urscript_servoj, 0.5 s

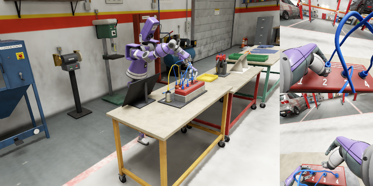R joints 102 28 -40 50 69 -80 43, 688 -194 397, -1 66 -76, 94 -24 -22, 15, tips 15 26 124, 15 67 125, 6 43 74, -10 41 66. L joints 97 20 -94 68 56 -30 92, 671 -45 186, 10 -66 -74, -98 -18 2, 8, tips 16 -29 124, 16 -60 125, 7 -43 65, -10 -38 58. Torso joints 490. Base. Camera 1471 -1876 791, -59 72 -35, 79 61 -7
servoj([1.7804, 0.4923, -0.7045, 0.8660, 1.2015, -1.4038, 0.7572]) # right
rq_move(216) # right
set_thumb([0.015, 0.026, 0.124]) # right
set_index([0.015, 0.067, 0.125]) # right
set_middle([0.006, 0.043, 0.074]) # right
set_ring([-0.010, 0.041, 0.066]) # right
servoj([1.6970, 0.3426, -1.6432, 1.1798, 0.9824, -0.5308, 1.5989]) # left
rq_move(233) # left
set_thumb([0.016, -0.029, 0.124]) # left
set_index([0.016, -0.060, 0.125]) # left
set_middle([0.007, -0.043, 0.065]) # left
set_ring([-0.010, -0.038, 0.058]) # left
set_torso([0.490])
set_base([0.000, 0.000, 0.0000])

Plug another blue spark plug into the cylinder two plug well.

rq_move(215) # right
set_index([0.015, 0.068, 0.125]) # right
set_middle([0.006, 0.044, 0.074]) # right
servoj([1.6664, 0.3496, -1.6312, 1.1891, 0.8862, -0.5072, 1.6491]) # left
rq_move(255) # left
set_thumb([0.016, -0.041, 0.120]) # left
set_index([0.017, -0.048, 0.121]) # left
set_base([0.000, 0.000, -0.0001])
